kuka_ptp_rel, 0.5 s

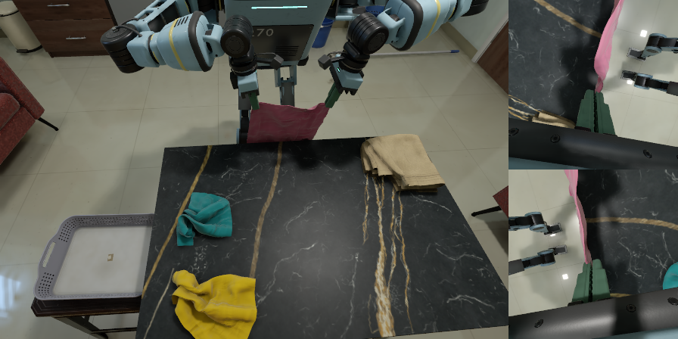R joints 112 36 -74 118 -88 90 -9, 432 -90 946, 0 22 -98, 100 0 0, 2. L joints 140 43 -107 120 -75 69 -17, 434 132 945, 0 -20 -98, -100 0 0, 2. Torso joints 377. Base. Camera 1043 -139 1471, -58 5 -81, 7 100 1

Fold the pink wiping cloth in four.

R: PTP_REL {A1 -0.69, A2 -1.46, A3 -0.49, A4 -5.96, A5 -0.04, A6 0.05, A7 -4.20}
R: GRIP(0.1)
L: PTP_REL {A1 -1.44, A2 -1.88, A3 -0.92, A4 -6.22, A5 1.95, A6 -0.09, A7 -4.96}
L: GRIP(4.2)
